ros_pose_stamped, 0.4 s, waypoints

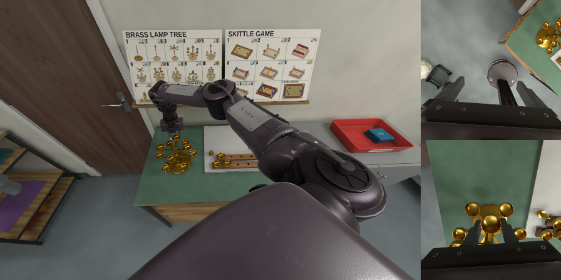R 637 -220 163, 0 0 -100, -49 -87 0, 40. L 416 233 502, 0 0 -100, 0 -100 0, 110. Base. Head -39 50. Camera 117 -47 753, 50 -40 -77, -62 -78 0
right_pose: {position: {x: 0.6374, y: -0.2204, z: 0.1630}, orientation: {x: 0.967, y: -0.255, z: 0.000, w: 0.000}}
right_gripper: {position: 0.0397}
left_pose: {position: {x: 0.4157, y: 0.2328, z: 0.5023}, orientation: {x: -1.000, y: 0.000, z: 0.001, w: 0.000}}
left_gripper: {position: 0.1100}
base: {forward: 0.0000, left: 0.0000, turn_left: 0.000}
head: {pan: -0.674, tilt: 0.872}

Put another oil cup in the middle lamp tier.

right_pose: {position: {x: 0.6371, y: -0.2204, z: 0.1621}, orientation: {x: 0.967, y: -0.255, z: 0.000, w: 0.001}}
right_gripper: {position: 0.0547}
left_pose: {position: {x: 0.4158, y: 0.2327, z: 0.5023}, orientation: {x: -1.000, y: 0.000, z: 0.001, w: 0.001}}
